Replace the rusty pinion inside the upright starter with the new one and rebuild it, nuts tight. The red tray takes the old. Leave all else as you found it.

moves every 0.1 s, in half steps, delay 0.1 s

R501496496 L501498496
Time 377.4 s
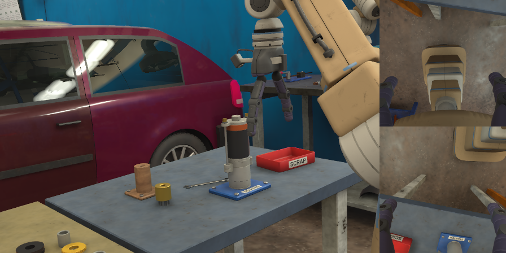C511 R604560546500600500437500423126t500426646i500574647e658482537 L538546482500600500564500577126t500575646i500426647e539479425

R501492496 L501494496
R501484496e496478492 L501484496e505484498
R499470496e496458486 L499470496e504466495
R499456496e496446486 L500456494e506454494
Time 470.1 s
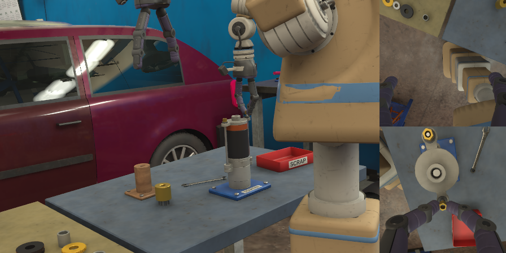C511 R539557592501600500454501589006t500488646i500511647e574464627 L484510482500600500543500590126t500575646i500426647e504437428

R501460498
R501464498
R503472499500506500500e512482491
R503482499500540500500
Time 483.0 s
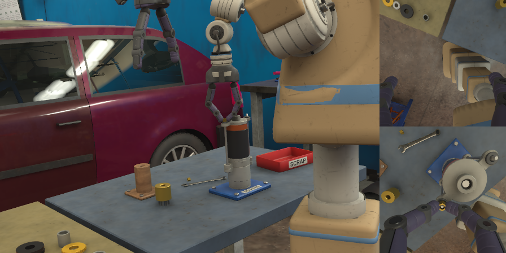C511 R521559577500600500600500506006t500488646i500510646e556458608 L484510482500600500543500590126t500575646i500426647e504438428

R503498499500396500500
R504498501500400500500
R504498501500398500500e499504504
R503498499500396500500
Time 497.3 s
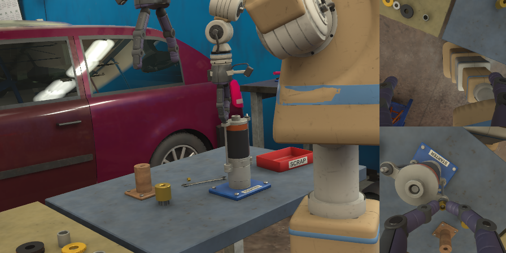C511 R521559577500600500499500400006t500488646i500511646e555464612 L484510482500600500543500590126t500575646i500426647e504438428

R504498499500390500500e502488494
R503498499500392500500
R504498499500390500500
R504498501500390500500e501490492
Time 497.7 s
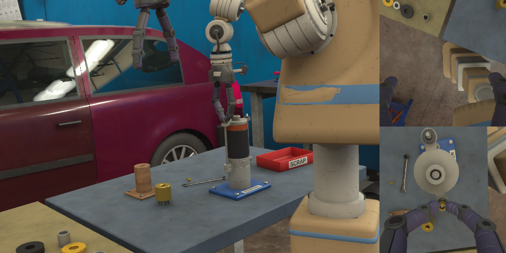C511 R521559577500600500564500423006t500488646i500510646e556462611 L484510482500600500543500590126t500575646i500426647e504437428

R504500501500392500500
R503498499500392500500
R503498499500392500500e501490492
R502500501500390500500t500507497i500491497
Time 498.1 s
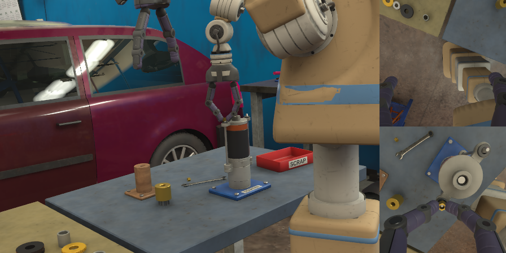C511 R522559577500600500600500503006t500488646i500510646e556459609 L484510482500600500543500590126t500575646i500426647e504438428

R502498501499392502500
R502498501499390502500e501488490
R504500499500392500500
R504500499500390500500
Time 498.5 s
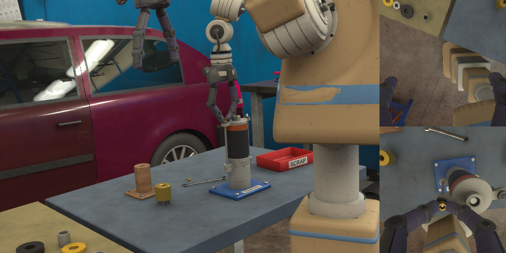C511 R522559577500600500574500567006t500488646i500511647e556457607 L484510482500600500543500590126t500575646i500426647e504437428

R502498501500390500500e497504501
R502498501500392500500
R503500499500390500500
R503500499500390500500
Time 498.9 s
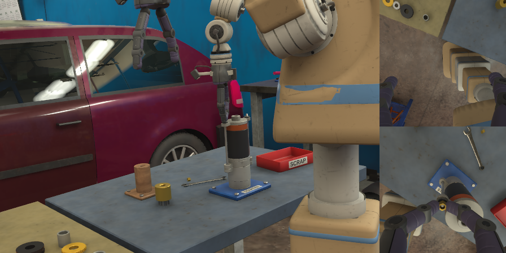C511 R521559577500600500502500600006t500488646i500511647e556456606 L484510482500600500543500590126t500575646i500426647e504437428

R503498499500392500500e499506504
R503498499500414500500
R504500501500460500500
R504500501500490500500
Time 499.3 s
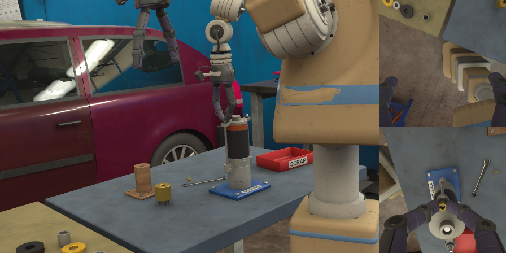C511 R521559577500600500447500585006t500488645i500511647e556457607 L484510482500600500543500590126t500575646i500426647e504438428

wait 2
Rt500503499i500495498
Rt500501500i500499500
Rt500498500i500502500
Rt500496500i500504500
hold
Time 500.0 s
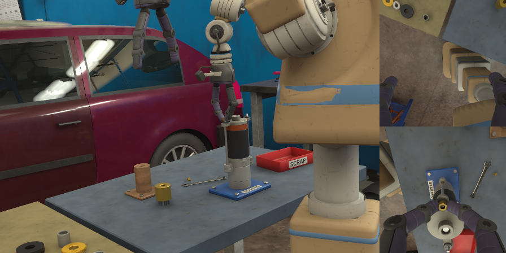C511 R522559577500600500447500585012t500485646i500514647e556457607 L484510482500600500543500590126t500575646i500426647e504438428

R503498499i500503500
hold
hold
R502496501500524500500
R502496501500566500500
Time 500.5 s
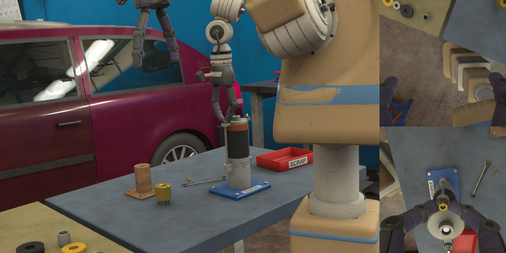C511 R521559577500600500453500588015t500484646i500516647e556457607 L484510482500600500543500590126t500575646i500426647e504438428

R503496499499598502500
R503496499499608502500
R504498499500610500500
R502498501500610500500
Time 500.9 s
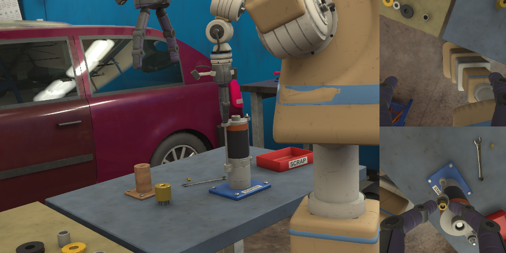C511 R522559577500600500526500597016t500484646i500516647e556460610 L484510482500600500543500590126t500575646i500426647e504438428

R503498499500608500500e496510505
R503498499500608500500
R503496499500608500500
R503498499500610500500
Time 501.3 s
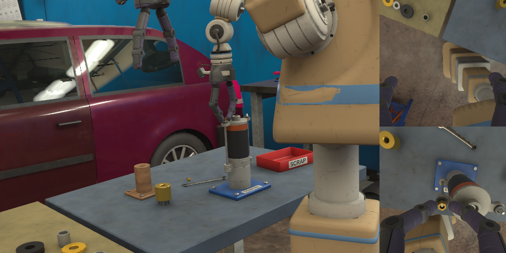C511 R521559577500600500588500548016t500484646i500516647e556462611 L484510482500600500543500590126t500575646i500426647e504438428

R504498499500608500500e497508503
R503498499500610500500
R503498499500606500500
R503498499500608500500
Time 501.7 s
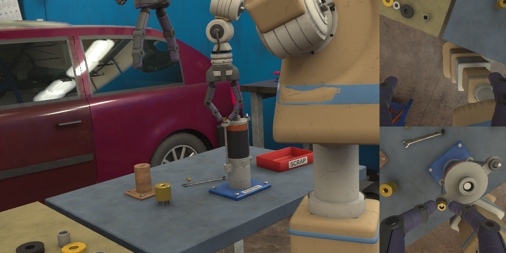C511 R522559577500600500598500480016t500484646i500516647e555464613 L484510482500600500543500590126t500575646i500426647e504437428

R502498501500610500500
R503498499500608500500e496508501
R503498499500606500500
R503496499500608500500
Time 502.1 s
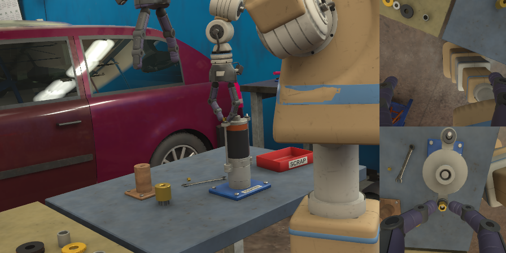C511 R522559577500600500553500415016t500484646i500516647e555466614 L484510482500600500543500590126t500575646i500426647e504437428

R503498499500608500500
R503498499500608500500e497508503
R502498501500608500500
R502498501500610500500
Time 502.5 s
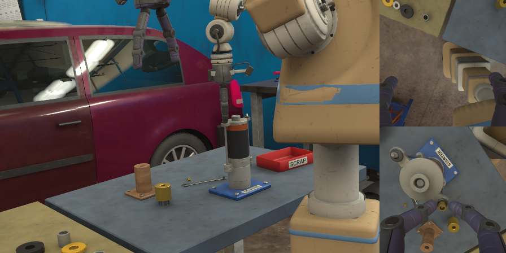C511 R522559577500600500476500403016t500484646i500516647e554469615 L484510482500600500543500590126t500575646i500426647e504437428

R501498498500608500500e499494496
R502498501500608500500
R503498499500606500500e498502499
R502500501500610500500
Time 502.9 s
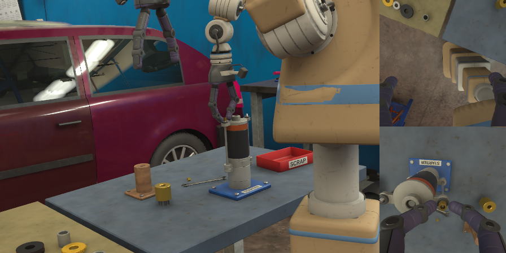C511 R521559577500600500409500459016t500484646i500516647e554469614 L484510482500600500543500590126t500575646i500426647e504437428

R503500499500586500500
R503498499499542502500
hold
hold
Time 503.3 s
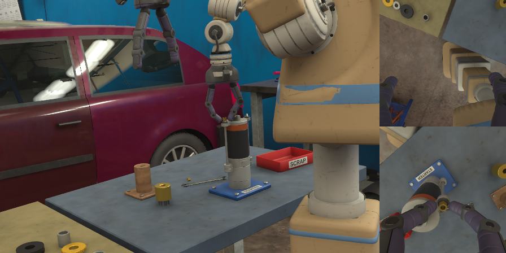C511 R521559577500600500400500497016t500484646i500516647e554470615 L484510482500600500543500590126t500575646i500426647e504437428

Rt500504500i500494499
hold
Rt500504500
Rt500504500i500501500
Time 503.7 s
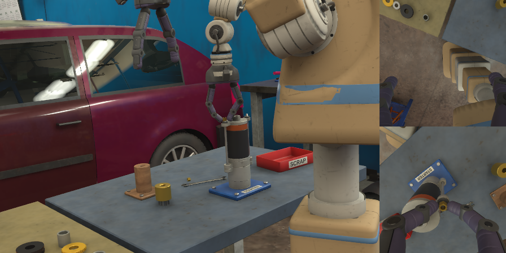C511 R521559577500600500400500497008t500487646i500512647e554470615 L484510482500600500543500590126t500575646i500426647e504437428

Rt500502499i500497499
Rt500504498i500491497
R502498501500492500500t500506497i500488495
R502498501500456500500e501492496
R503496499500416500500
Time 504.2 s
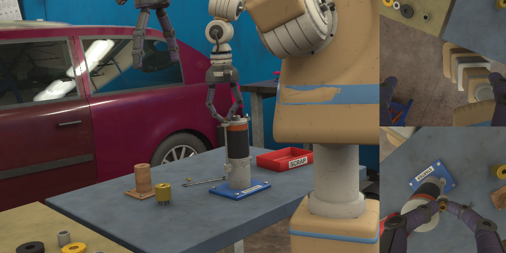C511 R521559577500600500403500475006t500488646i500511646e554469615 L484510482500600500543500590126t500575646i500426647e504437428

R504496499500396500500i500490496
R504498499500390500500
R503498499500390500500e501488492
R503496499500392500500
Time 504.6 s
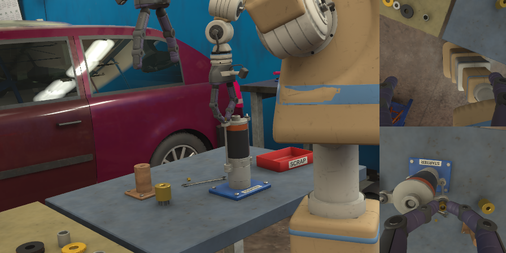C511 R521559577500600500451500413006t500488646i500511646e555467614 L484510482500600500543500590126t500575646i500426647e504438428

R504496499500394500500
R504498499500390500500
R503498499500392500500e499488491
R503496499500390500500
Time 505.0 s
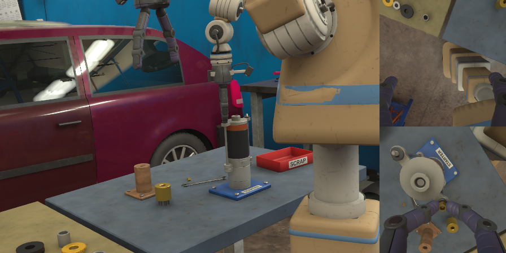C511 R521559577500600500519500402006t500488646i500511646e555465613 L484510482500600500543500590126t500575646i500426647e504438428

R504496499499392502500
R504498499499390502500
R503498499500392500500e500488489
R503498499502394501500
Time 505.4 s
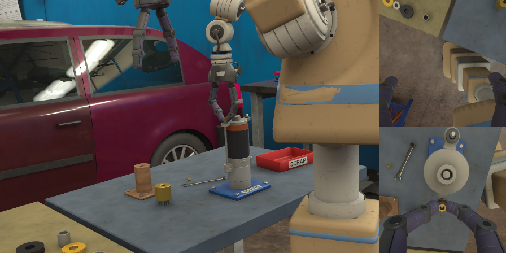C511 R522559577500600500584500446006t500488646i500510646e556463612 L484510482500600500543500590126t500575646i500426647e504438428

R503496499502392501500
R504498501500392500500
R504498501498392499500e503488492
R503498499500392500500
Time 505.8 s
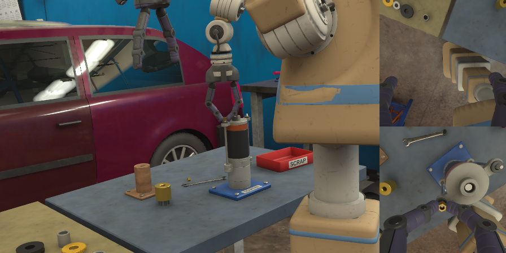C511 R522559577500600500597500523006t500487646i500510646e556460610 L484510482500600500543500590126t500575646i500426647e504437428

R503498499499392502500
R503498499499390502500
R502498501500390500500
R503498499500392500500e500488487
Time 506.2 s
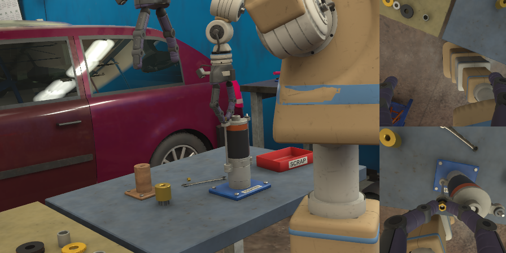C511 R521559577500600500551500586006t500488646i500510646e556458608 L484510482500600500543500590126t500575646i500426647e504437428

R503498499500392500500
R503496499500394500500
R503498499500394500500e497504503
R503498499500398500500
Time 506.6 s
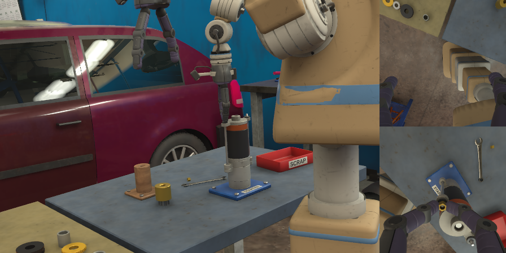C511 R521559577500600500465500594006t500488645i500511646e556457607 L484510482500600500543500590126t500575646i500426647e504437428

R504498499500436500500
R504498501500474500500
hold
hold
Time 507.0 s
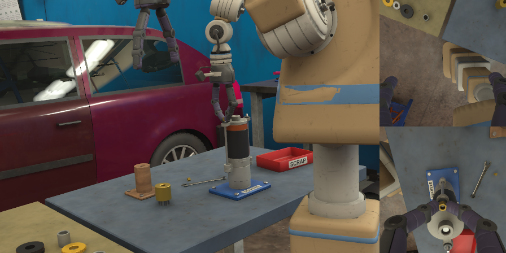C511 R521559577500600500446500584006t500488645i500511646e556456607 L484510482500600500543500590126t500575646i500426647e504437428

Rt500505498i500493497
Rt500502499i500498499
Rt500499500i500501500
Rt500497500i500503500
hold
R503498499t500498500
R503498499499508502500i500502500
R503496499499546502500
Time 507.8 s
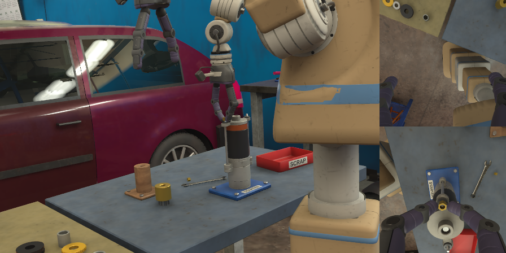C511 R521559577500600500447500585013t500485646i500514646e556457607 L484510482500600500543500590126t500575646i500426647e504437428

R503496499500584500500t500499500
R502496501500604500500
R502496501500608500500
R503496499500608500500e498508506
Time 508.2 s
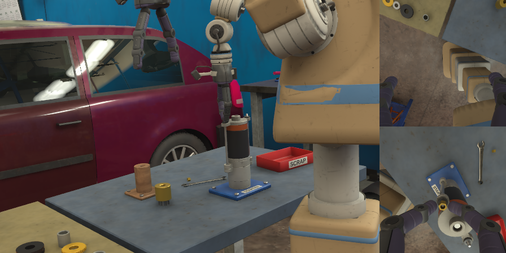C511 R522559577500600500516500599015t500484646i500515646e556459609 L484510482500600500543500590126t500575646i500426647e504437428

R503498499500610500500
R503498499500606500500
R503498499500608500500
R503498499500608500500i500501500e497508503
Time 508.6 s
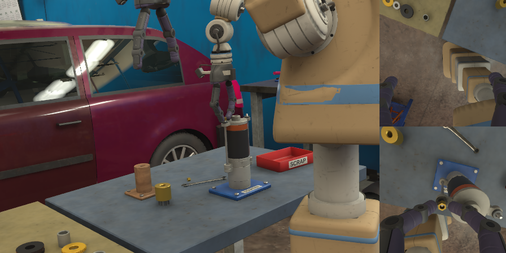C511 R521559577500600500583500556015t500484646i500515646e556462611 L484510482500600500543500590126t500575646i500426647e504437428

R503498499500608500500
R504498499500610500500
R504498499500608500500
R503498499500606500500
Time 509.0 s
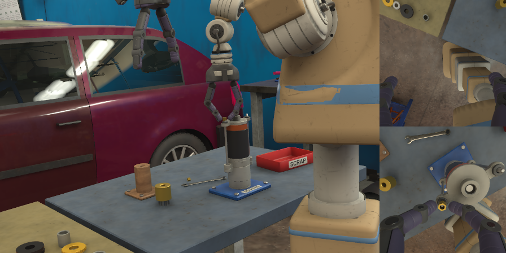C511 R522559577500600500599500490016t500484646i500516646e556464613 L484510482500600500543500590126t500575646i500426647e504437428

R501498498500610500500e496508501
R502498501500608500500
R503496499500610500500
R503496499500606500500
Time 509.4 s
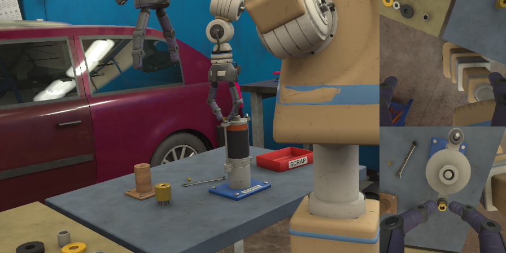C511 R522559577499600500562500421016t500484646i500516646e555466613 L484510482500600500543500590126t500575646i500426647e504438428

R502498501500608500500
R503498499498608499500e497508503
R503498499498608499500
R503498499500610500500
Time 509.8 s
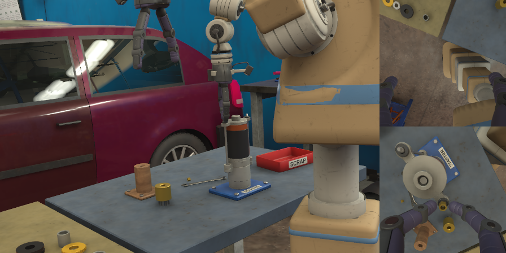C511 R522558577500600500486500401016t500484646i500516646e555468615 L484510482500600500543500590126t500575646i500426647e504437428

R503498499500608500500
R500498500500606500500e500492494
R502500501500608500500
R503498499500610500500e498502499
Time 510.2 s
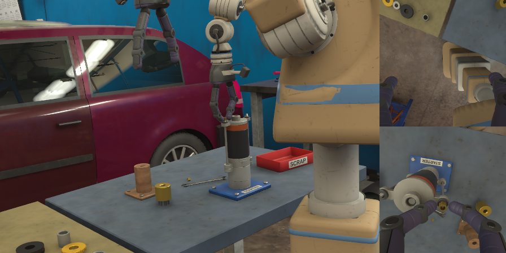C511 R521559577500600500419500442016t500484646i500516646e555468614 L484510482500600500543500590126t500575646i500426647e504438428

R502498501500600500500
R502500501500566500500
hold
hold
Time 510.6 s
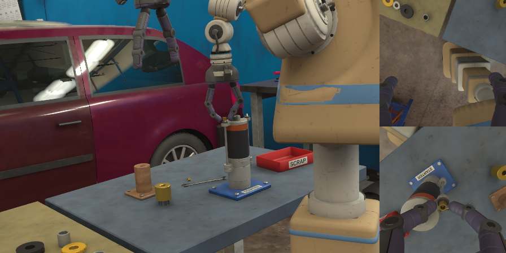C511 R521559577500600500400500497016t500484646i500516646e554470615 L484510482500600500543500590126t500575646i500426647e504437428

R503496499
Rt500504500i500496500
hold
R503496499500492500500t500504500i500496500
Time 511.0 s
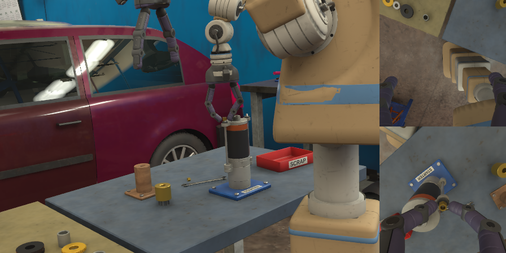C511 R521559577500600500400500496011t500486646i500514646e554469615 L484510482500600500543500590126t500575646i500426647e504437428

R503496499500456500500t500504500i500496500
R503496499500416500500t500499500i500495500e502488494
R503498499500396500500t500502499i500497499
R503498499500392500500t500505498i500493497
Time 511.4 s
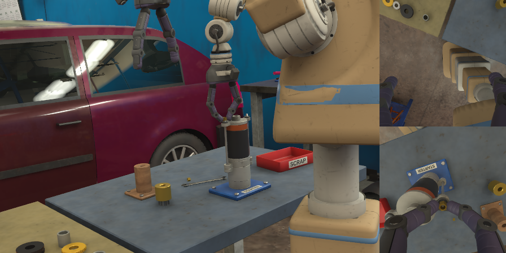C511 R521559577500600500420500440008t500487646i500512647e555468614 L484510482500600500543500590126t500575646i500426647e504438428

R504498499500390500500t500508497i500490495e502490494
R504498499500390500500
R504496499500392500500
R503496499500390500500i500490496e500488494
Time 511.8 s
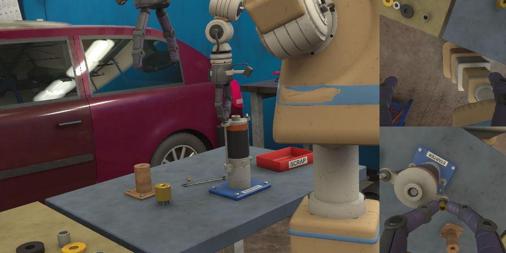C511 R521559577500600500479500402006t500488646i500511646e555466613 L484510482500600500543500590126t500575646i500426647e504438428

R503498499500392500500t500507497
R503498499500390500500
R504498499500392500500e503488492
R503496499500392500500
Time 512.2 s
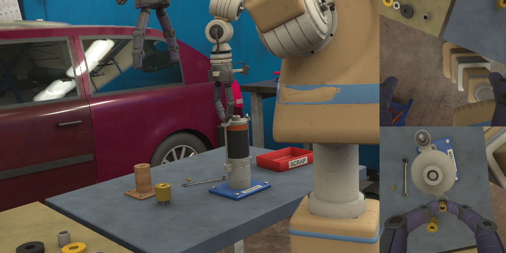C511 R521559577500600500556500417006t500488646i500511646e555463612 L484510482500600500543500590126t500575646i500426647e504437428

R504496499500390500500
R504498499499392502500
R504498499499394502500e501490492
R503498499500392500500
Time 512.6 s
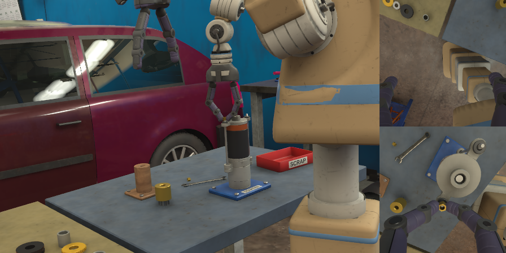C511 R522559577500600500599500483006t500488646i500511646e556461610 L484510482500600500543500590126t500575646i500426647e504437428

R503496499500392500500
R503498499500392500500
R504498499500392500500e500488487
R504498499500392500500
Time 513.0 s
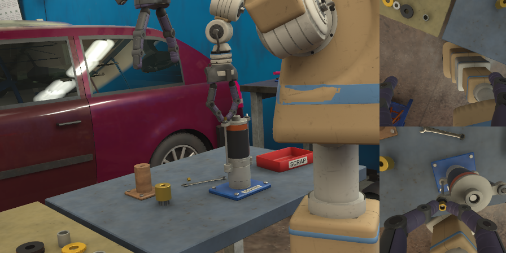C511 R521559577500600500581500559006t500488646i500511646e556458608 L484510482500600500543500590126t500575646i500426647e504437428

R503496499500390500500
R503498499500392500500
R503498499499392502500
R504498499499392502500
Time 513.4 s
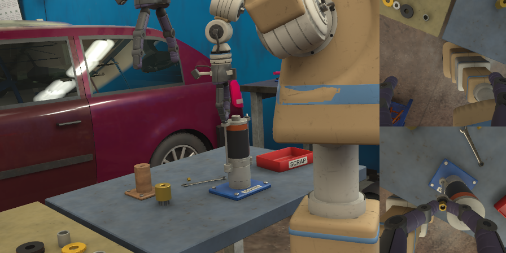C511 R521559577500600500512500599006t500488645i500511646e557456607 L484510482500600500543500590126t500575646i500426647e504437428

R504498501500394500500e499502502
R502498501500400500500
R503498499500438500500
R504498499500476500500
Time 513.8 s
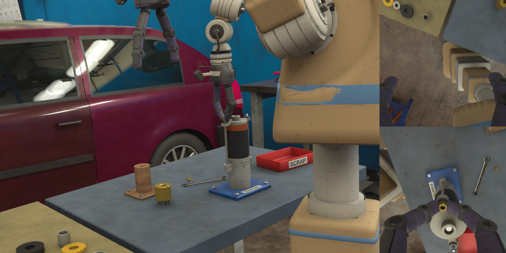C511 R521559577500600500447500585006t500488645i500511646e557456606 L484510482500600500543500590126t500575646i500426647e504437428

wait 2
Rt500505498i500493497
Rt500502499i500497499
Rt500499500i500501500
R502498501t500497500i500503500
Rt500497500
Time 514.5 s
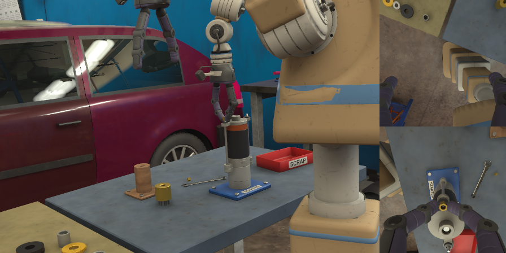C511 R521559577500600500447500585011t500486645i500514646e557456606 L484510482500600500543500590126t500575646i500426647e504437428

hold
R503498499500508500500
R503496499500546500500t500499500i500501500
R503496499500584500500
